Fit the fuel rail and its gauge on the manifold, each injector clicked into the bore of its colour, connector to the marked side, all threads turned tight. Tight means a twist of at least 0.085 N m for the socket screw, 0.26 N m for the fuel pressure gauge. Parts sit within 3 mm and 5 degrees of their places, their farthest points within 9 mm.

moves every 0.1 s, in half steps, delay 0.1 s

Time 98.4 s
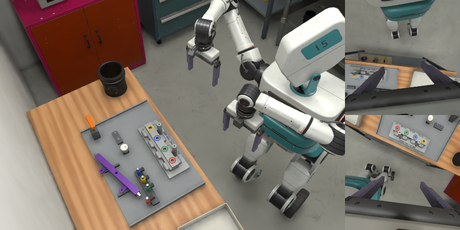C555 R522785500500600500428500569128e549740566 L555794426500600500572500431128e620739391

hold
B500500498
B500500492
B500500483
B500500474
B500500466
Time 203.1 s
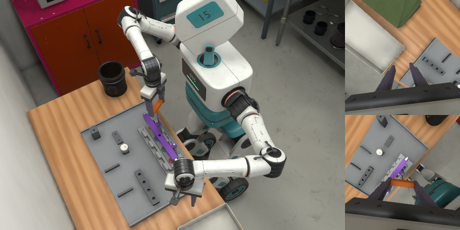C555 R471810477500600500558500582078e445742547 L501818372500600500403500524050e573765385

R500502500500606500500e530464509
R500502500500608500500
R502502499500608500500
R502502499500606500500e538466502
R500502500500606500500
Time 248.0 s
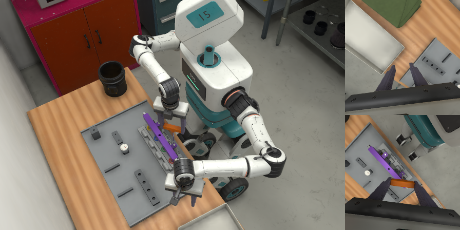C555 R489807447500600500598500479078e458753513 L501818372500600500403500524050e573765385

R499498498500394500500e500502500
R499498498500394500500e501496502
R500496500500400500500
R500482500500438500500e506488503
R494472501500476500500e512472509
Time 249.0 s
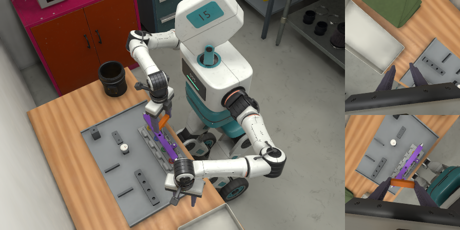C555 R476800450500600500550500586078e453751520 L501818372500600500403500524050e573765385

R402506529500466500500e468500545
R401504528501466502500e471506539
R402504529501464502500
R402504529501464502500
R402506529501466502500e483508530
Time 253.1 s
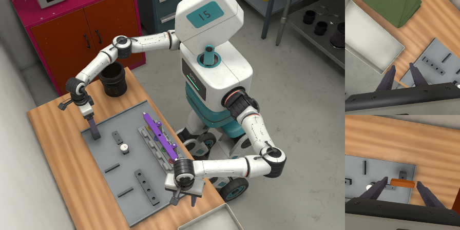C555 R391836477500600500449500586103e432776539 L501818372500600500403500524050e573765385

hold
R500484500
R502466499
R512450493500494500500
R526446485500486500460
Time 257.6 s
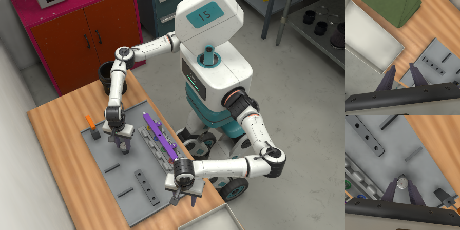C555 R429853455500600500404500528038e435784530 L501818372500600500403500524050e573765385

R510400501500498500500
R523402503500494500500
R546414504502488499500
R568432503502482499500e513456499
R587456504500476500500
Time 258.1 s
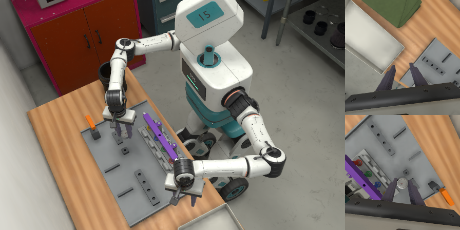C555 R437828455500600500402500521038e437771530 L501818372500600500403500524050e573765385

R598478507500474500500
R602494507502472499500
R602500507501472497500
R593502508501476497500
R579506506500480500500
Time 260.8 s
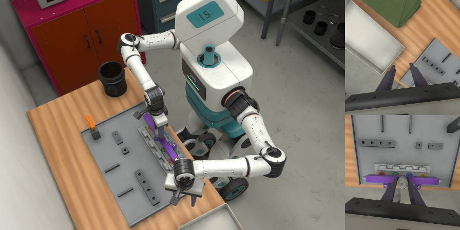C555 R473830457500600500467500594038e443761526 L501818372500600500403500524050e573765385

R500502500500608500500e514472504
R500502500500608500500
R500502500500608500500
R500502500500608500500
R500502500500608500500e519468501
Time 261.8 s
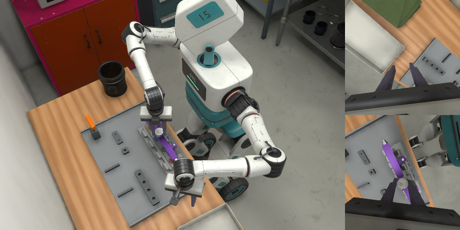C555 R473831457500600500599500486038e451746527 L501818372500600500403500524050e573765385

R501502502500606500500
R501502502500608500500
R501502502502608499500
R501502502502608499500
R501502502500608500500e544468494
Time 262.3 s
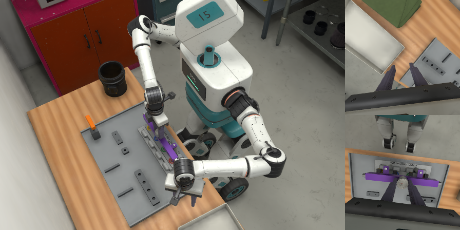C555 R473831457500600500540500408038e459738527 L501818372500600500403500524050e573765385

R501502502501606502500
R501502502503606501500
R501502502500606500500e527488494
R501502502500600500500
R501502502502562499500
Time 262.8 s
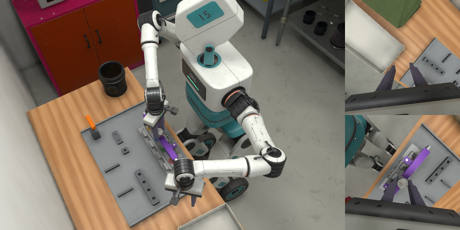C555 R473831458500600499443500418038e470731526 L501818372500600500403500524050e573765385

R501500502502522499500
hold
hold
R501502502500498500512
hold
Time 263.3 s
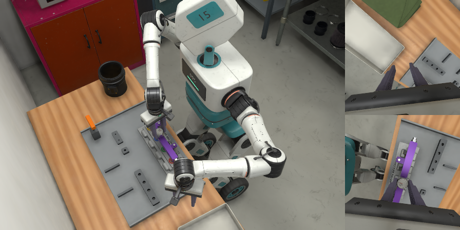C555 R473831458500600500422500438038e473730525 L501818372500600500403500524050e573765385

hold
hold
R499500498500492500500
R501498497500454500500
R502498499500414500500
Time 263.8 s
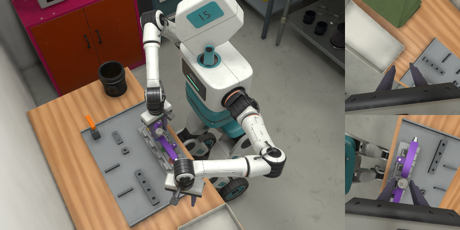C555 R473831458500600500424500435050e472730525 L501818372500600500403500524050e573765385

R498500501500398500500
R497500499500394500500
R499500498500392500500
R502500499500392500500
R500500500500394500500
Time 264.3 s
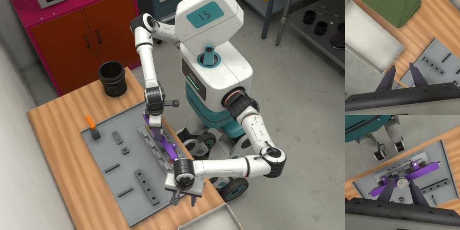C555 R473831458500600500506500400050e461737527 L501818372500600500403500524050e573765385

R500500500500394500500
R500500500500394500500
R500500500500394500500
R500502500500392500500e478526501
R500502500500392500500
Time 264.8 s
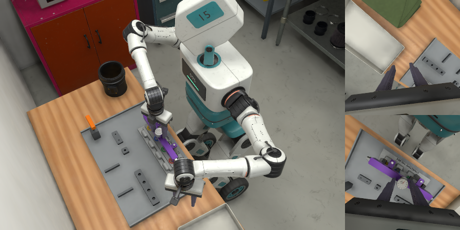C555 R473831458500600500583500444050e452746527 L501818372500600500403500524050e573765385

R500500500500394500500
R500500500499394498500
R500500500500392500500
R500500500500392500500e487522498
R502500499500392500500
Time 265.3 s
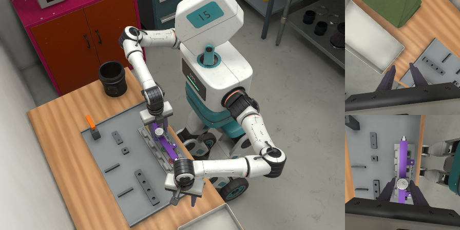C555 R473831458500600500591500542050e446754527 L501818372500600500403500524050e573765385

R502500499500394500500
R500500500500394500500
R500500500500392500500
R500500500500392500500
R500500500501394502500e495518496
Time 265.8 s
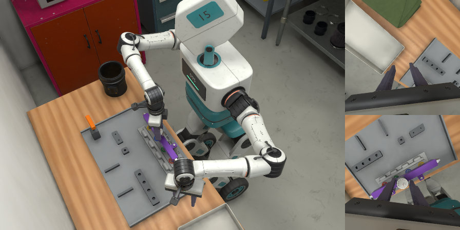C555 R473831457500600499501501600050e443761527 L501818372500600500403500524050e573765385

R500500500501394502500
R500502500502392499500
R498502501502392499500
R500500500500392500500e496514497
R500500500500392500500
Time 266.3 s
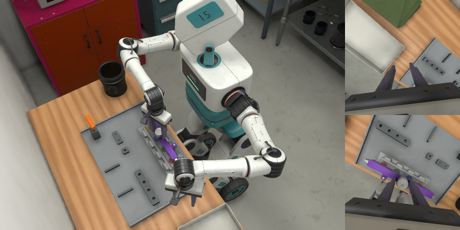C555 R473831458500600500415500553050e441767525 L501818372500600500403500524050e573765385

R502500499500400500500
R500500500500438500500
hold
hold
hold
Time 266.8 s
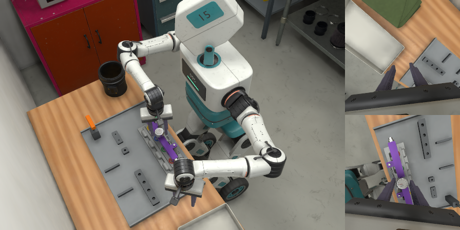C555 R473831458500600500401500488050e440770525 L501818372500600500403500524050e573765385

R500500500500500500483
hold
hold
hold
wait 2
R500500500500524500493
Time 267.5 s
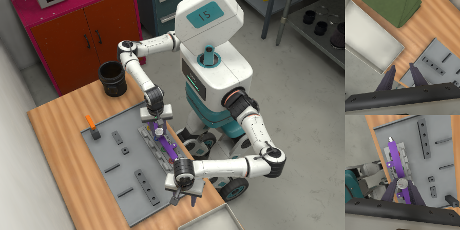C555 R473831458500600500401500488038e440770525 L501818372500600500403500524050e573765385

R500500500500568500500
R500500500500598500504
R500500500500606500500e505476504
R500500500500608500500
R500500500500608500500
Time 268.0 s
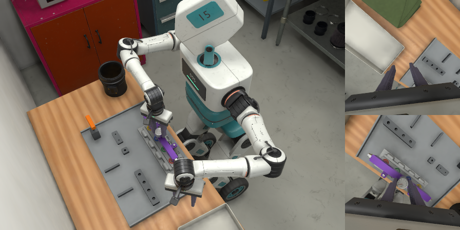C555 R473831458500600500413500549038e441767525 L501818372500600500403500524050e573765385

R500500500500608500500
R500500500501608502500
R500500500501608502500e511474503
R500500500500608500500
R500500500500606500500
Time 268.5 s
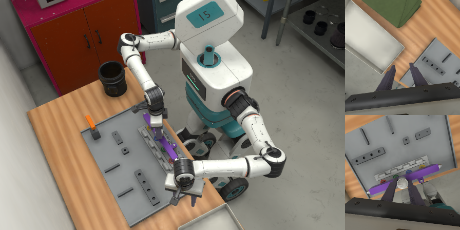C555 R473831457500600500497500600038e443761526 L501818372500600500403500524050e573765385

R499500503500606500500
R499500503500608500500e514470504
R499500503500608500500
R501500502500608500500
R501500502502608499500
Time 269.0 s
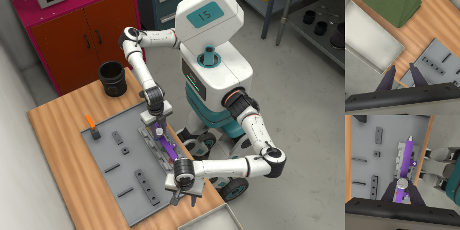C555 R473831457500600499589500546038e446754527 L501818372500600500403500524050e573765385

R501500502502608499500e522468499
R501500502502606499500
R501500502502606499500
R501500502500608500500
R501500502500608500500
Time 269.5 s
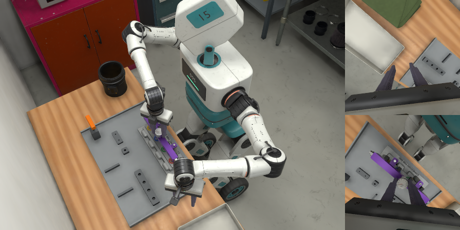C555 R473831457500600500585500448038e451746527 L501818372500600500403500524050e573765385

R501500502502608499500e531468499
R501500502502608499500
R501498502500606500500
R501498502500606500500
R503498501500608500500
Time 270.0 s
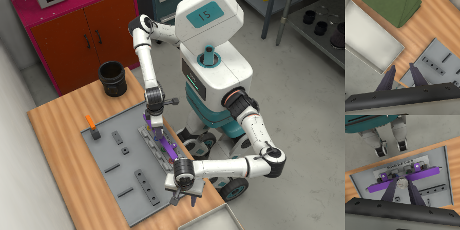C555 R473831457500600500500500400038e460738527 L501818372500600500403500524050e573765385

R503498501500608500500
R503498501500606500500
R503498501500582500500
R503498501500540500500
hold
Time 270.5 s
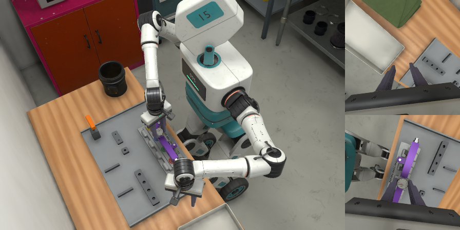C555 R473831458500600500423500436038e470731526 L501818372500600500403500524050e573765385

hold
R502498499500498500512
hold
hold
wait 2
R498500501
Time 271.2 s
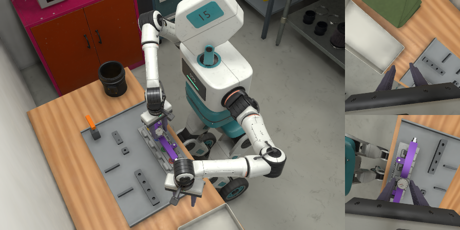C555 R473831457500600500422500437050e470731525 L501818372500600500403500524050e573765385

R498500501500492500500
R500500500500454500500
R500500500500414500500
R498500501500396500500
R500500500501394502500e465524503
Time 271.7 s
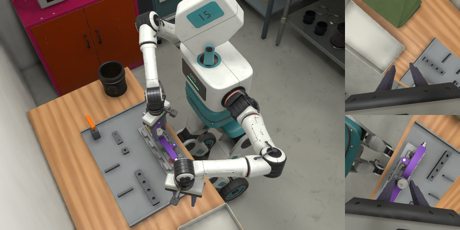C555 R473831457500600500448500415050e466733526 L501818372500600500403500524050e573765385

R500500500500394500500
R500500500500392500500
R500502500500392500500
R500502500500394500500
R500500500500394500500e475526500
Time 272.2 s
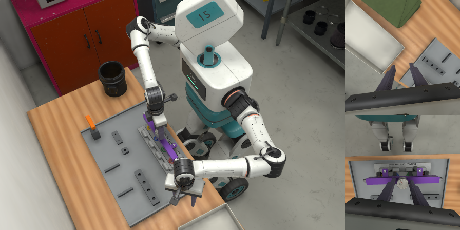C555 R473831458500600500546500411050e456741527 L501818372500600500403500524050e573765385

R500500500500392500500
R500500500500392500500
R500500500500394500500
R500500500500394500500
R500500500500392500500e483526498
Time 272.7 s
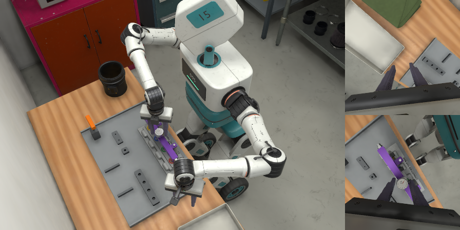C555 R473831458500600500600500492050e449749527 L501818372500600500403500524050e573765385

R500500500500392500500
R500500500500394500500
R500502500502394499500
R500500500502392499500
R500500500500392500500e492520498
